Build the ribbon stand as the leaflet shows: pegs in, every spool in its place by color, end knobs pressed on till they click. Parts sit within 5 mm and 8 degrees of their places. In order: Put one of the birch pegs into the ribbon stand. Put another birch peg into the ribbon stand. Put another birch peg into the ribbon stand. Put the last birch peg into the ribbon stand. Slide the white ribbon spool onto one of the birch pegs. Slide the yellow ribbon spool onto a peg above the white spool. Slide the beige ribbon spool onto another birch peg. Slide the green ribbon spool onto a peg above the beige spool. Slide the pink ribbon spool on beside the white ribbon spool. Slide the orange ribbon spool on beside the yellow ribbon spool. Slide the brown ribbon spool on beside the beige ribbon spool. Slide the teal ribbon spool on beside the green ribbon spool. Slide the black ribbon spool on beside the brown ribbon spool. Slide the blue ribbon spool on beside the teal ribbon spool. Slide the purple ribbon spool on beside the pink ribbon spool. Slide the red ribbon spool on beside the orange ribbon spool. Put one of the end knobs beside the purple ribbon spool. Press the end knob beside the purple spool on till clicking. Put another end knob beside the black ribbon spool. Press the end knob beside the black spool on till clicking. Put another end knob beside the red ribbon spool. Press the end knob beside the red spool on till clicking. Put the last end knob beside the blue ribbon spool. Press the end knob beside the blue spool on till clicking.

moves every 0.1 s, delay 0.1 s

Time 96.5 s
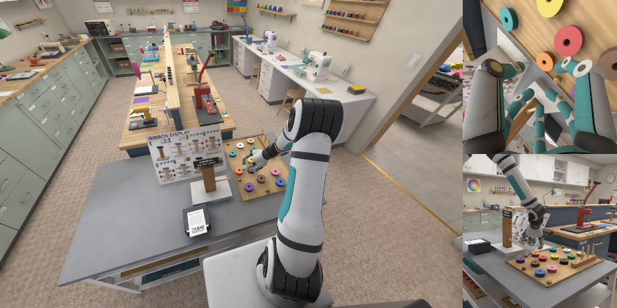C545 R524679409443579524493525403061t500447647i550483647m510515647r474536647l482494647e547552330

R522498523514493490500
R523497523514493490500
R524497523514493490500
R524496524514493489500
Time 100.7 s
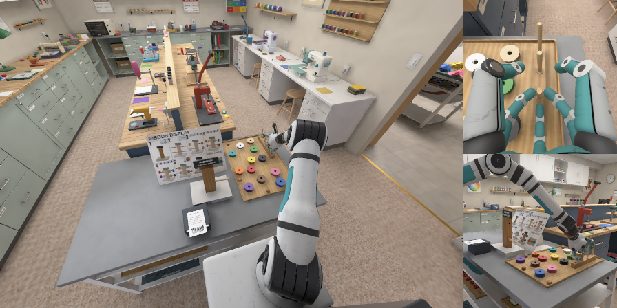C545 R566688467480572567573556461059t500447647i550483647m509512647r474536647l485495647e557579348

Rm498498500l503501500
Rm498498500l503501500
Rm498497500
Rl503501500
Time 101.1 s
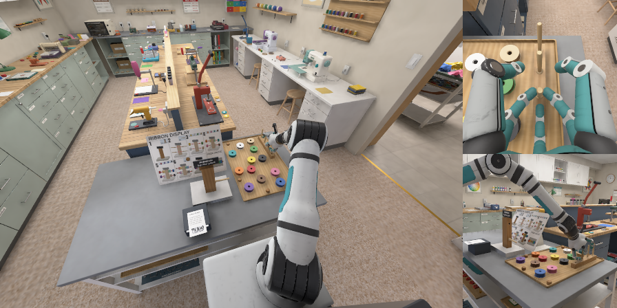C545 R566688467480572567573556461058t500447647i550483647m507510647r474536647l488496647e557579348

Rm498497499l503501499
Rm496496497l504502498
R500498499l505503497
R500493499
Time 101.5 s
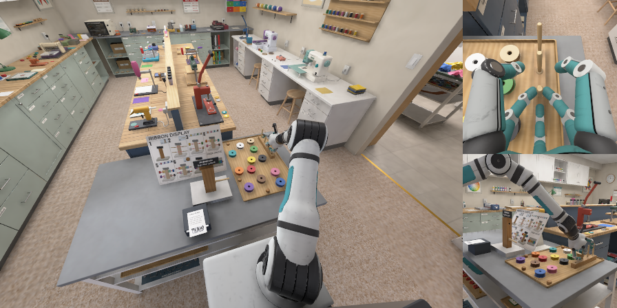C545 R566688467480572567573556461057t500447647i550483647m507509648r474536647l489496648e557579348

R500486499m495497497l505504497
R500480499
R500477498
R500479498
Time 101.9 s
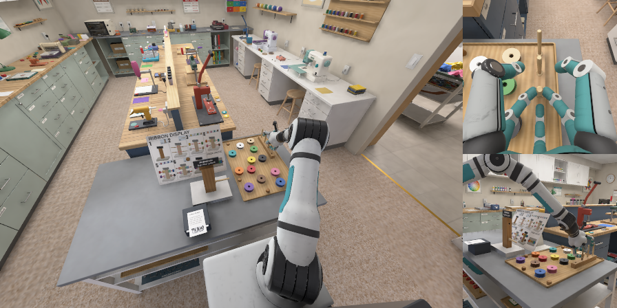C545 R566683467480572567573556461057t500447647i550483647m507509647r474536647l489496648e557576347

R500484499
R499491500
hold
R500499499
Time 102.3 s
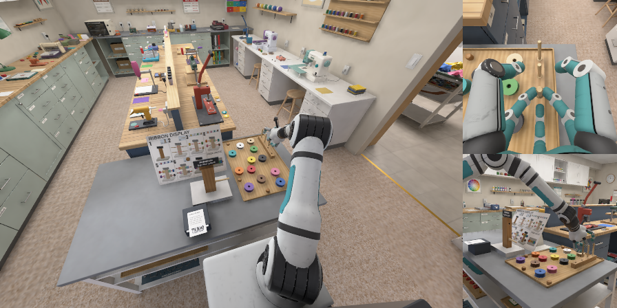C545 R566676467480572567573556461057t500447647i550483647m507509648r474536647l489497648e556572345

hold
R500497498
R497491496499501501500
R494484492498502503500
R489484484495503507500
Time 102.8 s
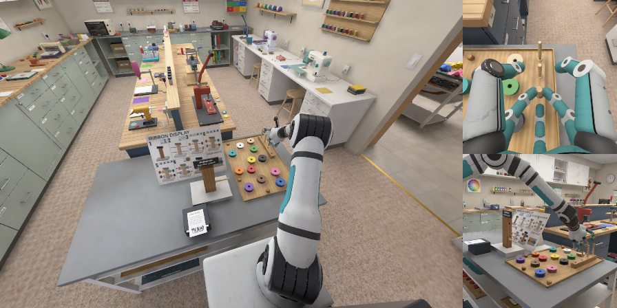C545 R566675466480572566572557460057t500447647i550483647m507509648r474536647l489497648e556571344

R484488477492505511500
R481491474491507513500
R480493472490507513500
R479495471490507513500
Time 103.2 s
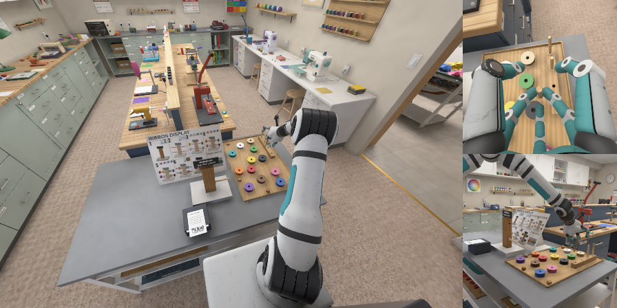C545 R559670458474575561560562449057t500447647i550483647m507509648r474536647l489497648e554563339

R479495471489507513500
R479495471489507513500
R479495471489507513500
R479495471489507513500
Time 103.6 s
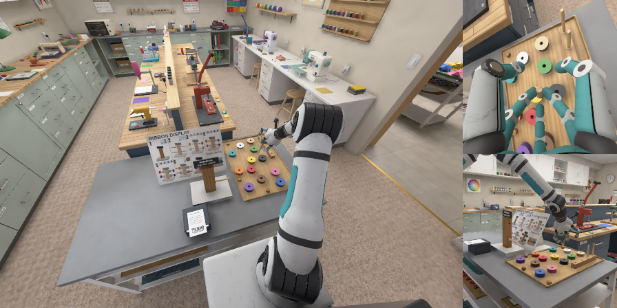C545 R550668445466578552541563433057t500447647i550483647m507509648r474536647l489497648e552557334

R479495471489507513500
R480495472488507512500
R480494472488507512500
R480494471488507512500
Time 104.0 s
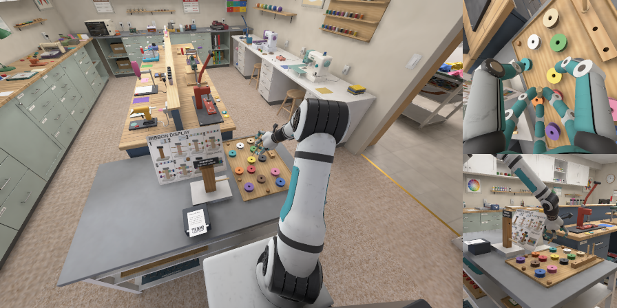C545 R541666433456579543521556420057t500447647i550483647m507509648r474536647l489497648e550552329

R479494471488507512500
R479494472488506512500
R480493472487506512500
R480492472487507512500
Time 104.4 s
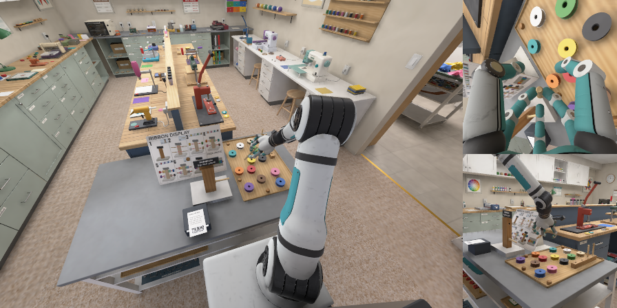C545 R531664420446577535502543410057t500447647i550483647m507509648r474536647l489497648e548548324

R480492473487507511500
R480492473487506511500
R481493472487506511500
R481492472487507511500
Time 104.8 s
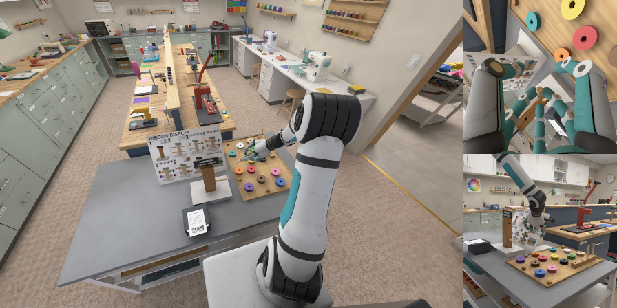C545 R522660408437573526486523404057t500447647i550483647m507509648r474536647l489497648e546544320

R481491473487507511500
R481491473487506511500
R481492474487506511500
R483492475487506510500
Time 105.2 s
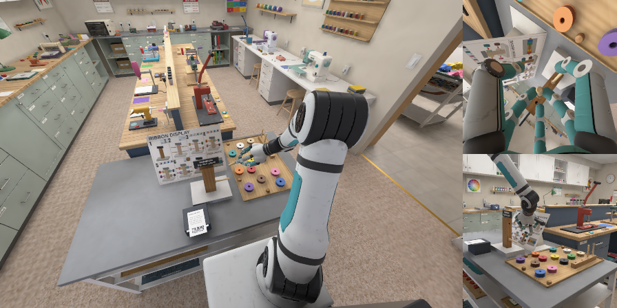C545 R513657396428566520474500403057t500447647i550483647m507509648r474536647l489497648e544541315

R485492477488505509500
R488494483491503507500
R493496489495502505500
R497497494497501503500
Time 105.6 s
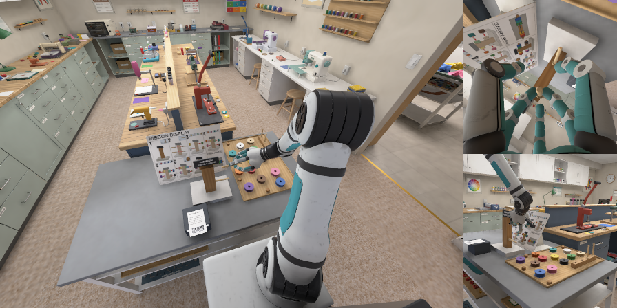C545 R506654387421559515468480407057t500447647i550483647m507509647r474536647l489497648e543540312

R499498496
hold
hold
hold
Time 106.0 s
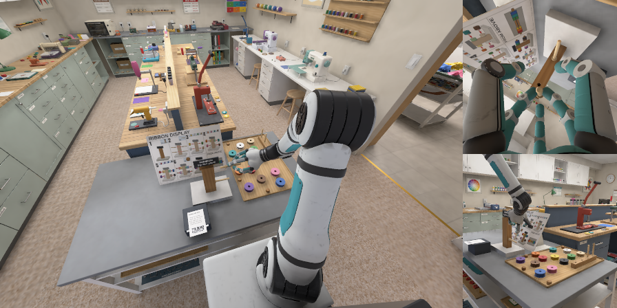C545 R505653386419557514467477408057t500447647i550483647m507509647r474536647l489497648e543539312

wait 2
R498505503500501499500
R494510506500502498500
R489513507501502498500
R486512505501502498500
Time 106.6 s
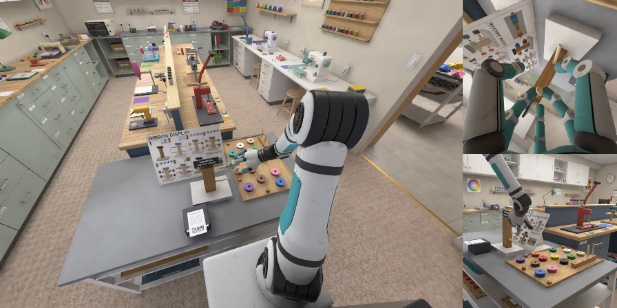C545 R503656388421559516465478409057t500447647i550483647m507509647r474536647l489497648e543540314

R487507501
R489501498
R490498497
R490499496
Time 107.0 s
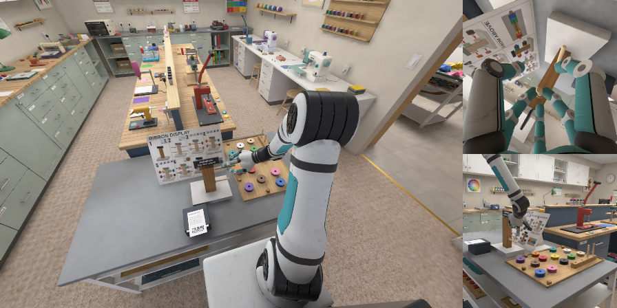C545 R497659388422560517464479409057t500447647i550483647m507509647r474536647l489497648e540541315

R489499496500500499500
R488499496
R488499496
R490499496
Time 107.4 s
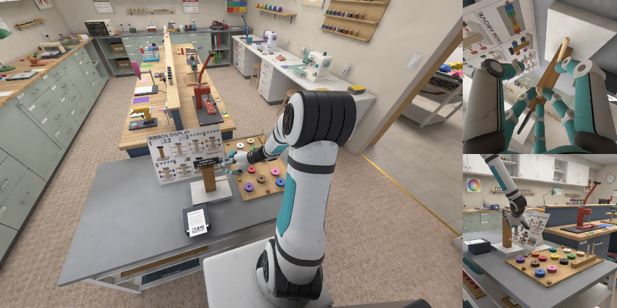C545 R492659387422561517464479409057t500447647i550483647m507509647r474536647l489497648e538540314

R494499497
hold
R500499499
hold
hold
